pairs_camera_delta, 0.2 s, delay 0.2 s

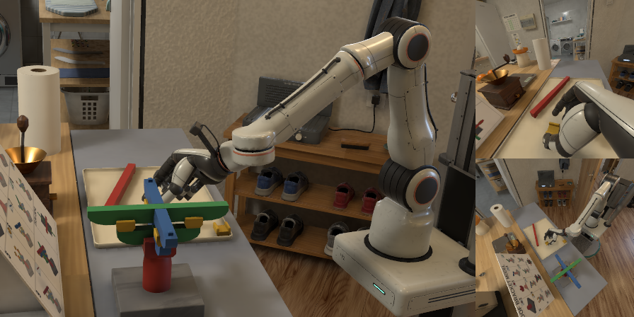R -195 96 1555, -69 71 8, -26 -36 90, 28, tips 21 32 177, 22 101 178, 9 62 105, -14 57 94, -30 56 84. Base. Camera 709, 7 -93 -35

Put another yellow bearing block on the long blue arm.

position x=-2 y=+22 z=+9 rotation rx=+0.0 ry=+0.0 rz=+0.1 grip=-1 thumb thumb_x=+0 thumb_y=+0 thumb_z=+0 index index_x=+0 index_y=-1 index_z=+0 middle middle_x=+0 middle_y=+0 middle_z=+0 ring ring_x=+0 ring_y=+0 ring_z=+0 little little_x=+0 little_y=-1 little_z=-1 | base forward=+0 left=+0 turn_left=+0.0
